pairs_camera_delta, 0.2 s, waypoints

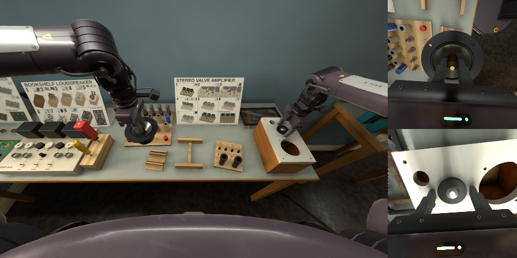R 461 -1 667, -2 61 79, 0 79 -61, 67. L -199 -5 483, 0 62 79, 0 79 -62, 21. Base. Head 0 52. Camera 1508, 0 -61 -79

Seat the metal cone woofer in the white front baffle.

R: position x=+1 y=-6 z=-8 rotation rx=-0.1 ry=+0.4 rz=-0.3 grip=+5 | L: position x=+0 y=-2 z=-2 rotation rx=+0.0 ry=+0.1 rz=+0.0 grip=-21 | base forward=+0 left=+0 turn_left=+0.0 | head pan=-0.2 tilt=-0.1
